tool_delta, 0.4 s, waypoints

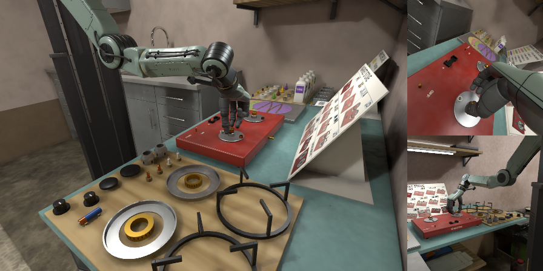R 86 288 684, 0 100 0, 55 0 83, 39, tips 20 23 150, 31 81 150, 8 81 150, -14 48 80. Base. Camera 373, -2 43 90, 100 4 0

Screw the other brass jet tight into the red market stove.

R500513500500500500482t499519496i500500500r500500500 B500500500
